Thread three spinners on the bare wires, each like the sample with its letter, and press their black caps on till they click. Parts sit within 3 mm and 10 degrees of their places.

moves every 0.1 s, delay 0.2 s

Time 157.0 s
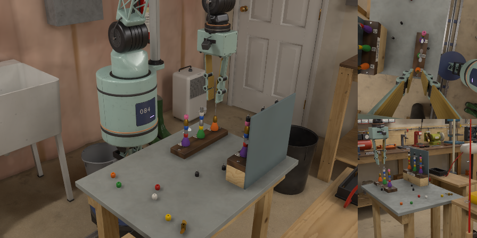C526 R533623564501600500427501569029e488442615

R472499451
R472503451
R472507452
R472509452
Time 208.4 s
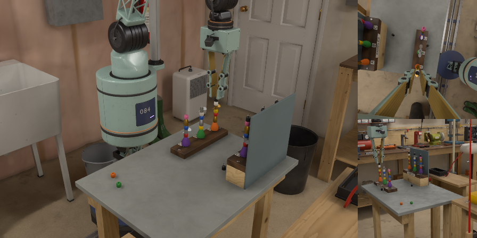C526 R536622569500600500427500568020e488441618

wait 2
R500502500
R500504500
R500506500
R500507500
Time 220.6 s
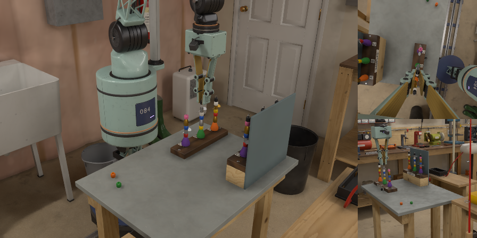C526 R523622555500600500427500568013e482442611

R500502501
R500504501
R500505500
R500505499
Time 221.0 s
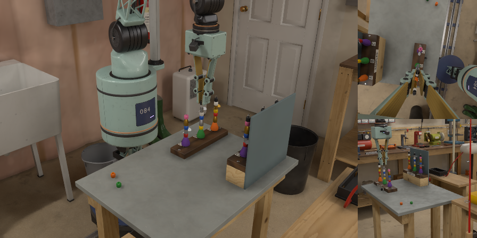C526 R523623555500600500427500568013e482442611

R501505499
R500504500
hold
hold
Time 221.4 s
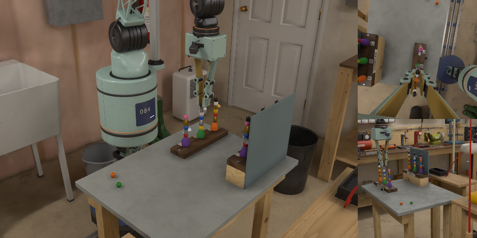C526 R523625555500600500427500568013e483443609

hold
R500500500500500500510
R500500500500500500508
hold
hold
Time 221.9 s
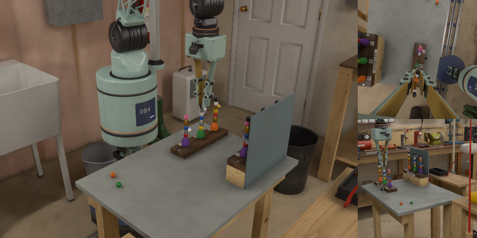C526 R523625555500600500427500568013e483443609

hold
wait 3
R499497499
R498493497
R497492497
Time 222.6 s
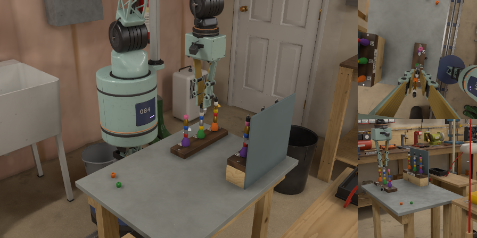C526 R523625555500600500427500568021e483443609

R498494497
hold
hold
hold
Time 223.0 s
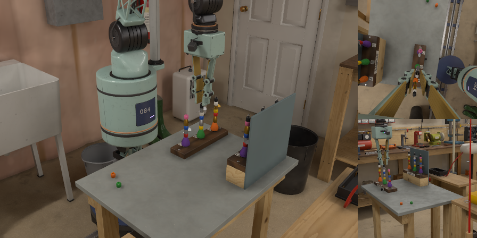C526 R522622554500600500427500568021e481442610

R499500500500500500489
hold
hold
hold
hold
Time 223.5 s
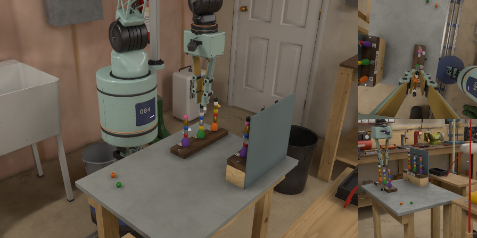C526 R521622554500600500427500568011e481442610

hold
R500502500
R500504500
R500506500
R500507500
R500510500500500500497
